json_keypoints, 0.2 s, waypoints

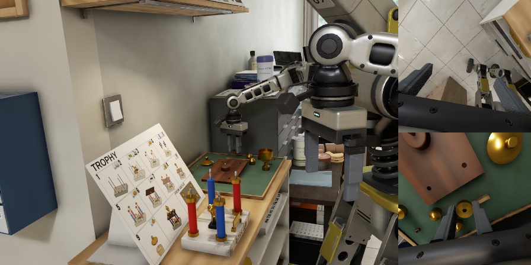R 254 -579 67, 0 0 -100, 62 -78 0, 29. L 342 343 305, 0 0 -100, 0 -100 0, 110. Base. Camera 629 843 535, -15 -96 -25, -98 17 -6
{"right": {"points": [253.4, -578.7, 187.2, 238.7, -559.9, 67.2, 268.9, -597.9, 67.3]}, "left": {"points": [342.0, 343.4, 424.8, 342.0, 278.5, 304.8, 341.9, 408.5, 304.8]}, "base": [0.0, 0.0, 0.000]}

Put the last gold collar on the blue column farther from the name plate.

{"right": {"points": [274.4, -529.4, 202.1, 261.4, -512.5, 82.1, 287.9, -545.8, 82.1]}, "left": {"points": [341.8, 343.6, 424.9, 341.9, 278.7, 304.9, 341.7, 408.7, 304.9]}}
